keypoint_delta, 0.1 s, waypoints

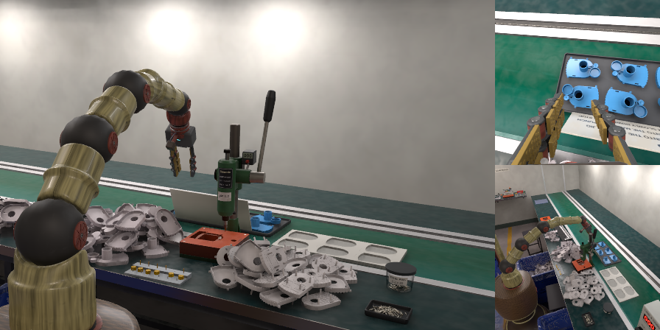R -205 410 1925, 4 88 48, 97 8 -24, 44. Base. Camera 596, 1 20 98, 100 -3 0

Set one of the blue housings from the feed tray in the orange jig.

R507577535485508478489498509 B500500500
